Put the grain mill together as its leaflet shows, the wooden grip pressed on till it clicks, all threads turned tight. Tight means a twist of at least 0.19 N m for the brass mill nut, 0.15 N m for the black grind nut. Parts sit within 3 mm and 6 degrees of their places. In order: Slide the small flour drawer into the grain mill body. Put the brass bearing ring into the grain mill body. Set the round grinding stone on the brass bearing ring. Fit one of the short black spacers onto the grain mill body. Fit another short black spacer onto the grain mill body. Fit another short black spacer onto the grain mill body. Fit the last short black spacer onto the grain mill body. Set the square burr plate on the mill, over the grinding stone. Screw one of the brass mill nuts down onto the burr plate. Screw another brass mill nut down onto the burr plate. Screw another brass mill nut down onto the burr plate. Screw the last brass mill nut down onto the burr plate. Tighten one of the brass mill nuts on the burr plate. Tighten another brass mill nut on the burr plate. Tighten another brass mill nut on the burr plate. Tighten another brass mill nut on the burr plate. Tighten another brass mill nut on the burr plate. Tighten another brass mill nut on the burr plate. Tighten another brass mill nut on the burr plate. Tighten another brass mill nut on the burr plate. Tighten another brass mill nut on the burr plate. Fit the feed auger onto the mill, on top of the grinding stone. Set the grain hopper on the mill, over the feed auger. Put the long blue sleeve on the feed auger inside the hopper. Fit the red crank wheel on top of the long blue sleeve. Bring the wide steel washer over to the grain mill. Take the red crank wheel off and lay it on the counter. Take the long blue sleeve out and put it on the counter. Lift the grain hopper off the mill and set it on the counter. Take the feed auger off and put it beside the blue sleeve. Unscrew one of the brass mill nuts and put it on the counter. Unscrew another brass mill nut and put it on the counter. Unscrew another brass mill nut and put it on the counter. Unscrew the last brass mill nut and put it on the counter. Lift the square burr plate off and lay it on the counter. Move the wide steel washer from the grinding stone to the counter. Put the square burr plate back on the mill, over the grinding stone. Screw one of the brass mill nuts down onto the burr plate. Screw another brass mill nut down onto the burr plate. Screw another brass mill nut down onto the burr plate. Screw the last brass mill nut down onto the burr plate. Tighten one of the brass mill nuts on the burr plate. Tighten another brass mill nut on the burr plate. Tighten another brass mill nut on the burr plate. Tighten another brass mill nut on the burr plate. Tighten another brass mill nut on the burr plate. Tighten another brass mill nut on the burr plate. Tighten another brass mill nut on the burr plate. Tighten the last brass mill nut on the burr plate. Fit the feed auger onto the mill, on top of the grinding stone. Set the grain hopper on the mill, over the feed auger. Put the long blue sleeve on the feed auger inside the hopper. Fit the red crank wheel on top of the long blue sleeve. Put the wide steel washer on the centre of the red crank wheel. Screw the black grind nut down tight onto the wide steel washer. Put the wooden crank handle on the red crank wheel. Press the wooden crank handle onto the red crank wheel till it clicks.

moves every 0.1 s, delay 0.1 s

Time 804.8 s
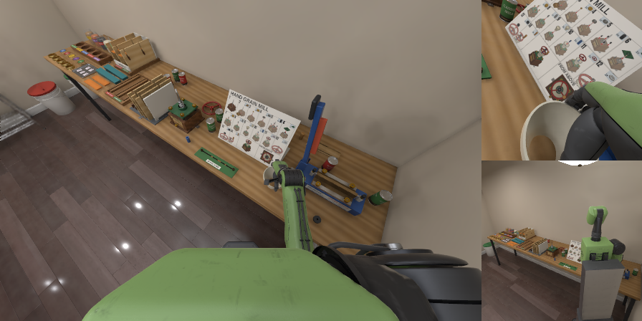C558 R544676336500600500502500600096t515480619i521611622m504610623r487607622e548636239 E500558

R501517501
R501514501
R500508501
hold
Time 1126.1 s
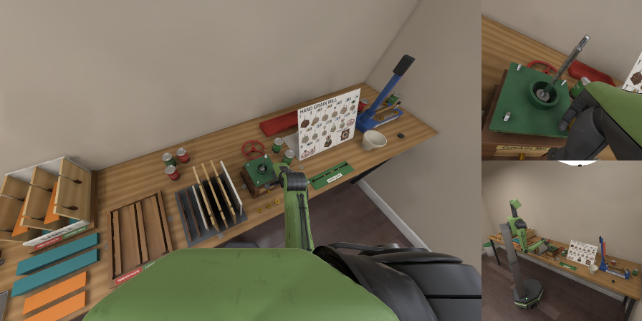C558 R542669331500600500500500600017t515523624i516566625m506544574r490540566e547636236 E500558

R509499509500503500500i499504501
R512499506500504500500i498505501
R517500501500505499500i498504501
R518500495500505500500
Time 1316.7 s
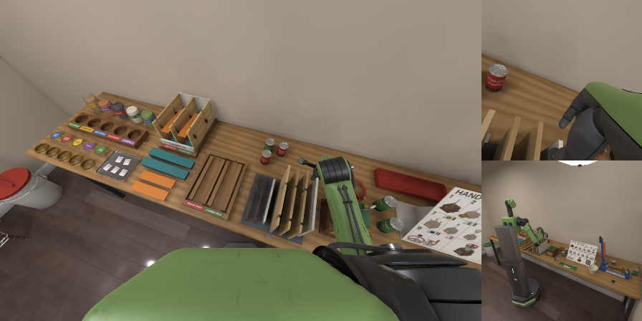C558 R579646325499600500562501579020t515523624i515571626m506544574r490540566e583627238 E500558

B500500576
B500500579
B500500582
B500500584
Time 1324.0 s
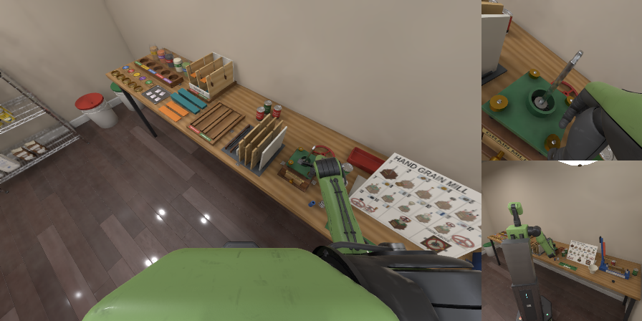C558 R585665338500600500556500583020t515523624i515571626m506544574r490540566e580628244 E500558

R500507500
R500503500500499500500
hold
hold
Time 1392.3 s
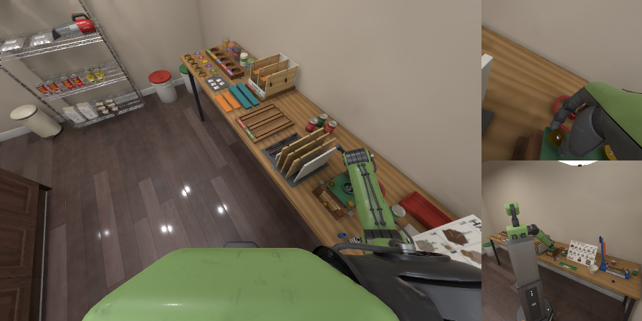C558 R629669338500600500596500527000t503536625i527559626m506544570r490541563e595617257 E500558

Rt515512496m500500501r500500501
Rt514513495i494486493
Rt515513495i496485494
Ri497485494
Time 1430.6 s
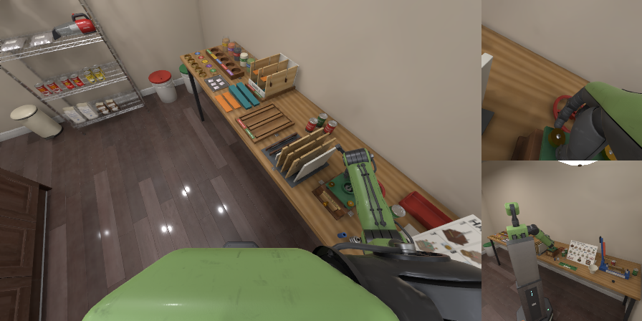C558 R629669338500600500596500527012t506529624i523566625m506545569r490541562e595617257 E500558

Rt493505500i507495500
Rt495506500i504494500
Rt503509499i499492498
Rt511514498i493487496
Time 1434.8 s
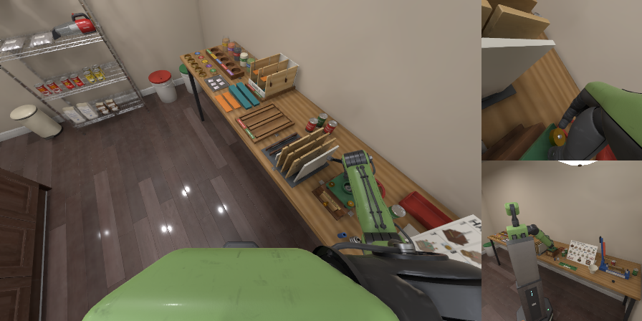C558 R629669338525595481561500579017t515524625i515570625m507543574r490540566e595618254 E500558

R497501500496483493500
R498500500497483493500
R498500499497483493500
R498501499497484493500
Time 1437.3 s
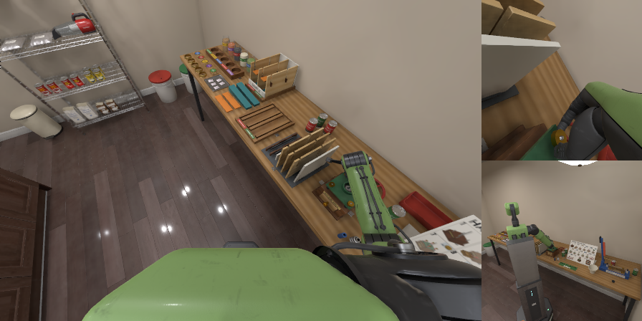C558 R629669339522596482565500576007t508531624i516562624m507544565r490541557e595618254 E500558

R503499498505518505500t515535485m500501498r500501499
R503498497505518505500
R502498497506518505500t516535484i505473488r500501499
R502499497507518504500
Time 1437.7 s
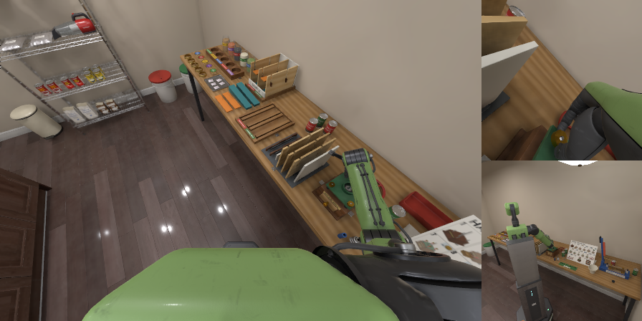C558 R629669339509599487584500555008t508531624i516562624m507545562r490543556e595618257 E500558

R502499496507518504500t518536484
R502499496508518504500
R499498500509517504500
R499498503507513503500
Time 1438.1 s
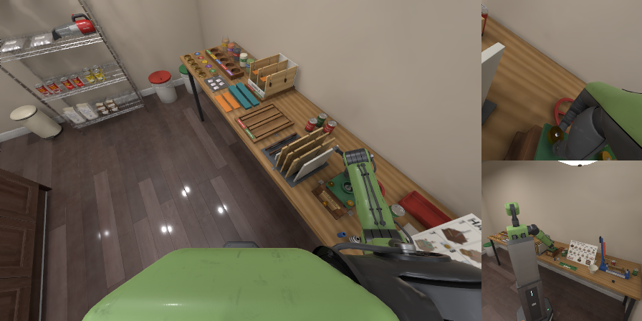C558 R629670338502600495594500535004t512534624i515562624m507545562r490543555e595617258 E500558

R497498508t506527487i505474488
R497497512
R497497512
R499501503500500500500t505513494i505475487 B500500500
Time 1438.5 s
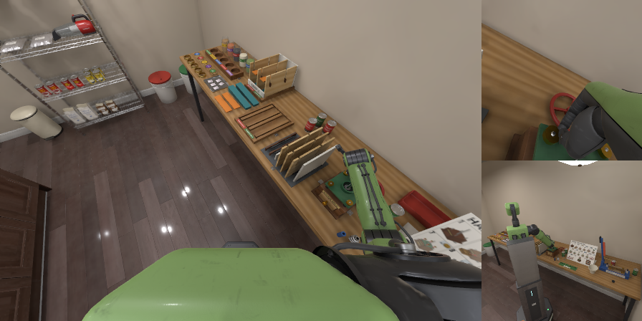C558 R630670337500600499597501526000t512552617i516555623m507545562r490543555e594617258 E500558

hold
hold
Rt507513494
Ri505475487
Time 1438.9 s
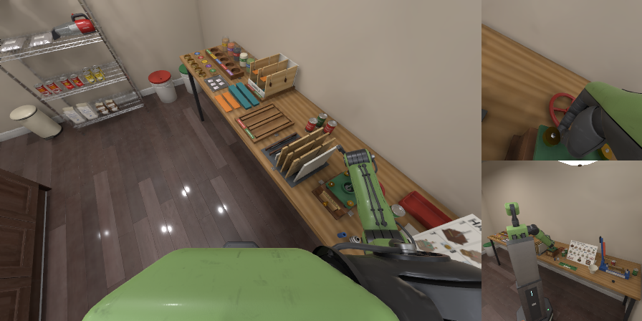C558 R631670336500600498597500525000t510553617i517554623m507545562r490543555e595617257 E500558

Rt508513493
Rt509514493
R498500501500500500500t508513493
Rt508513492
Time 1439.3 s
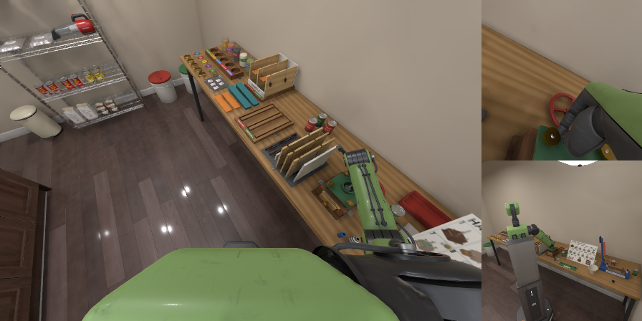C558 R631670336500600499597500525000t509553617i517554623m507545562r490543555e595617257 E500558

R498500501i506477488
Rt508512492i506479489
R499499500500500500500t508512492
Rt508511492
Rt507511492i507481490
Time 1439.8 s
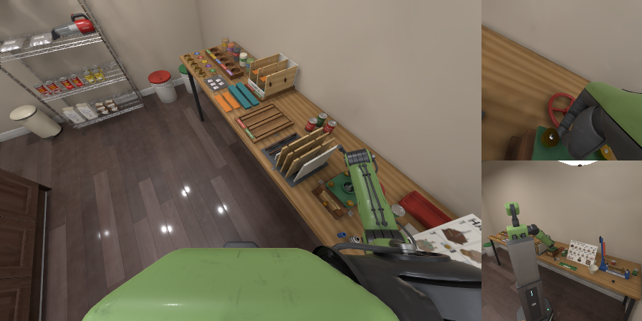C558 R631670336500600499597500524000t509552616i517551623m507545562r490543555e596617257 E500558

R498500501t507511492
hold
Rt506506495i504486493m500500502r500500501
Rt504490501i504503502m500499505r500499505
Rt502473505i502521507m499499509
Rt501470505i501526507m499499506r500497507
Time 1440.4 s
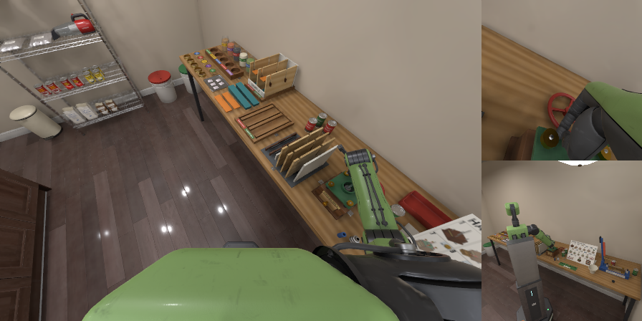C558 R632670336500600498597500524000t509548615i517551622m507544564r490542557e596617257 E500558

Rt502476505i500524504m500500506r500498507
Rt504487503i499508499m500500504r500499505
Rt503498502i499500498
Rt501502502i498498498
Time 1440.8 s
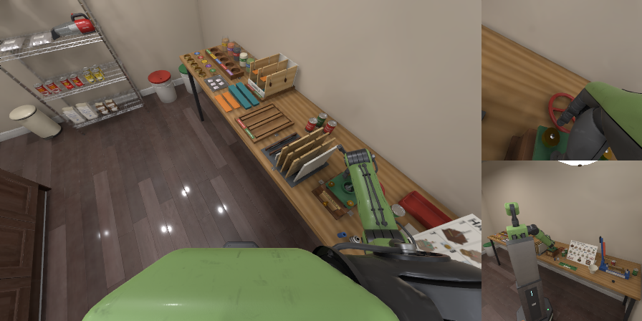C558 R631670336500600499597500524026t513518621i518575629m506543573r490540565e596617257 E500558

Rt500504501i498498498
Rt501504501
Rt501503501
hold
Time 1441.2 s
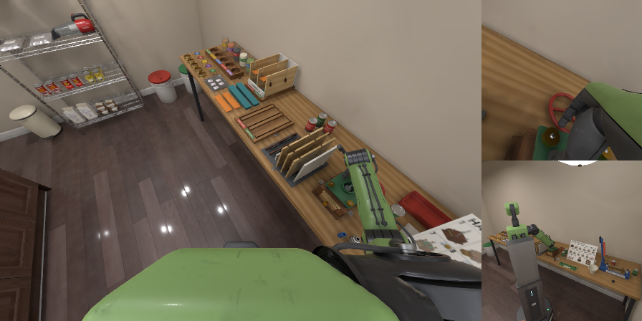C558 R631670336500600499597500524021t514521623i516572626m506543574r490540566e596617257 E500558

Rt501502501i499499500
hold
Rt502502501
Rt502502501
Rt503502501
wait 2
R496501505501497500500t504502500
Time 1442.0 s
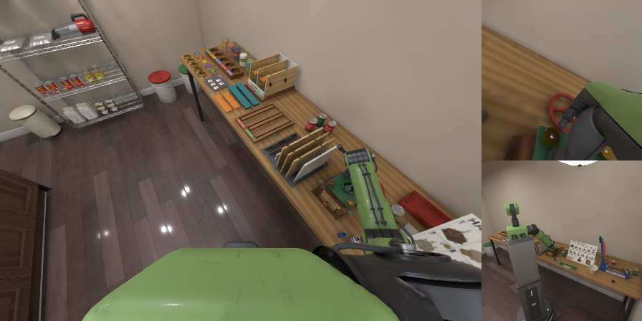C558 R631669337500600499597500524019t514523625i515571626m506543574r490540566e596617257 E500558

R488499513503493501500
R488498514503493501500
R494497508
Rt499498499
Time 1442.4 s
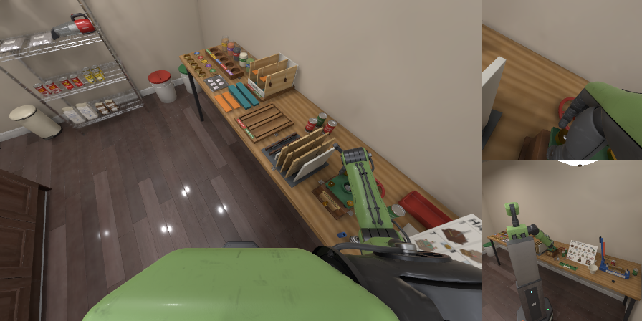C558 R627669341499600501595500531017t517525625i515571626m506543574r490540566e594618257 E500558

Rt498498499
hold
Rt499500500i500497499
Rt499504500i500491499
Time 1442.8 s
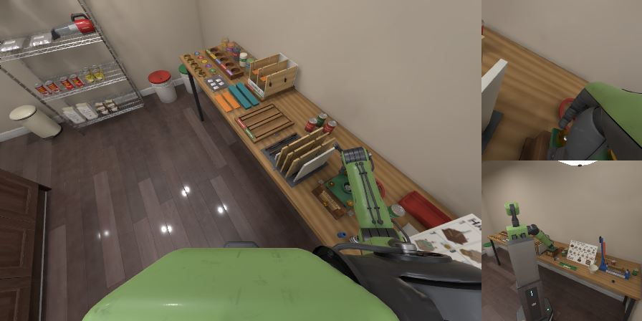C558 R627669341499600502595500531019t516523624i515571626m506543574r490540566e594618258 E500558

hold
Rt500504500
Rt500504500i500499500
hold
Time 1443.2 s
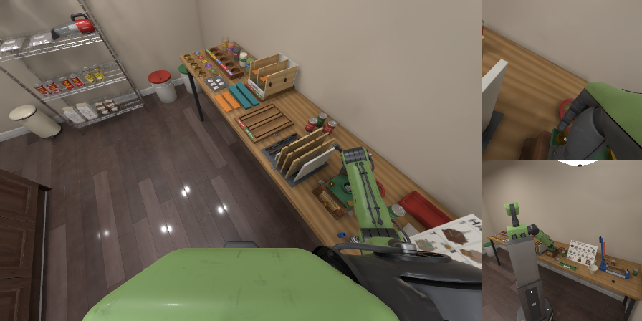C558 R627669341499600502595500532011t515527624i515564626m506543574r490540566e594618258 E500558

Rt500504500
Rt500504500
Rt500504500
Rt500504500
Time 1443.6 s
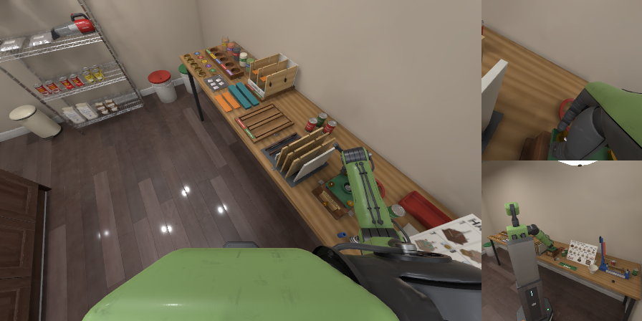C558 R627669341499600502595500531007t515532624i515565626m506543574r490540566e594618258 E500558

Rt500504500
Rt500504500
Rt500504500
Rt500504500
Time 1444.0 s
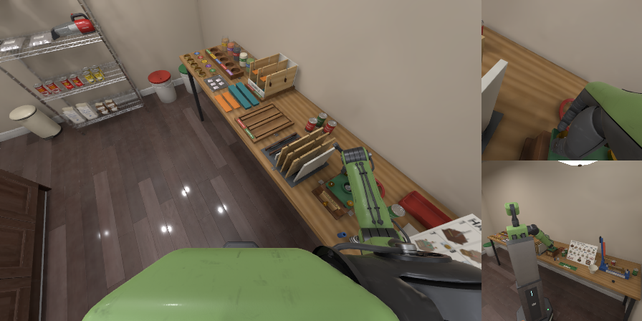C558 R627669341499600502595500532003t516536624i515565626m506543574r490540566e594618258 E500558

Rt499502499i500494499
Rt500506497i501490497m500500497r500501498
Rr500500497
Rt500506498m500500497r500500497
Rt500507498i501491498m500500497r500500497
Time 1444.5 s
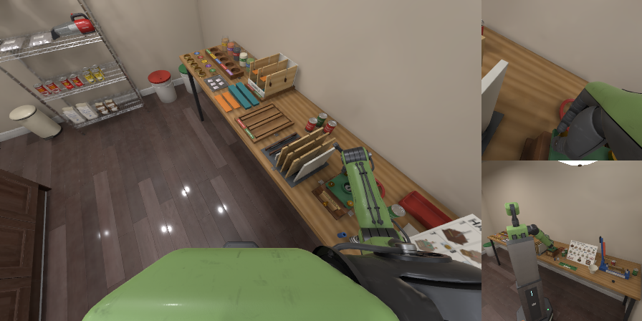C558 R627669341499600502595500532000t516539623i516561625m506544571r490540563e594618257 E500558

Rt499508497i501490497m500500497r500500497
Rt500509497i502489497m500500497r500500497
Rt500510496i502487495m500500497r500501497
Rt499511496i502486495m500500497r500501497
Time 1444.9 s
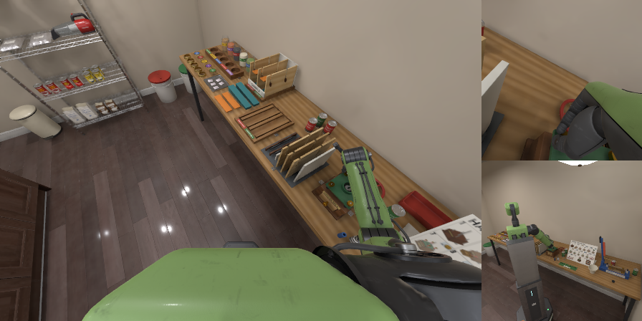C558 R627669341499600502595500532000t517541623i516559625m506544568r490541559e594618257 E500558

Rm500500497
Rt499509497m500500497r500501498
R500501496
Rm500501498r500501499
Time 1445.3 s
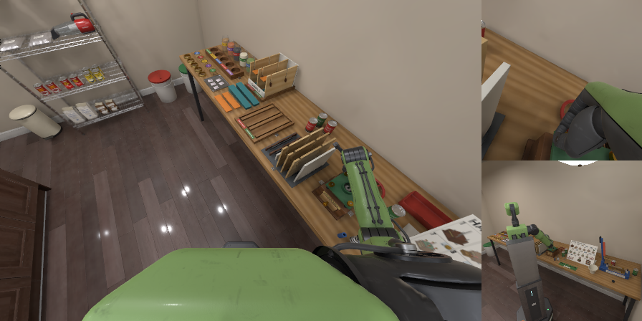C558 R627668341499600502595500532000t517545622i517555623m506544564r490542557e594618258 E500558

Rt498496502i499503502m500500510r500498509
Rt498497502i499502502
Rt498498502i499501502
Rt499496501i500498501r500500503
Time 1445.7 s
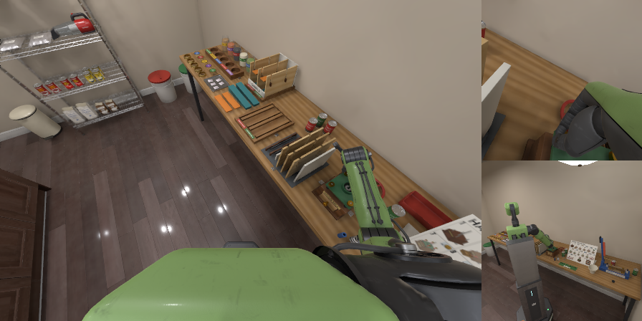C558 R627668341499600502595500532000t516541624i516556625m506543573r490540565e594618258 E500558

Ri500497500
Ri500495500
Rt500507498i500495498r500500499
Rt501514496i502490496m500500497r500500497
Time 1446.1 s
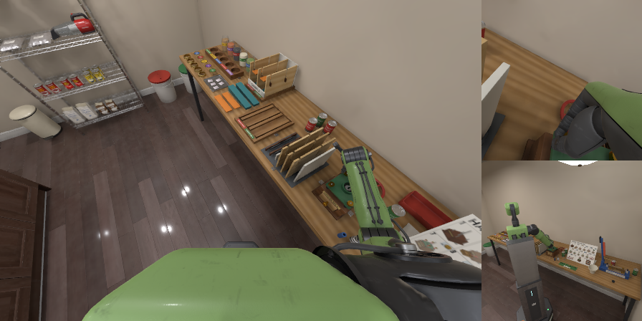C558 R627668341499600502595500532000t515539624i517552625m506544574r490540566e594618257 E500558

Rt502520493i503486493
Rm500500497r500500497
Rm500500497r500500497
Rm500500497
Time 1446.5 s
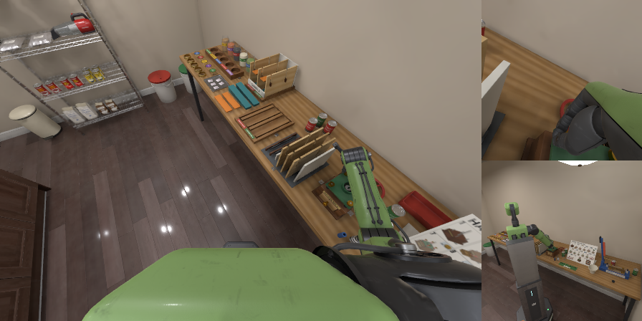C558 R627668341499600502595500532000t516543624i520548624m506544570r490540562e594618258 E500558

R501500500500500500500m500500497r500500497
Rm500500497
Rm500500497r500501497
Rm500500497
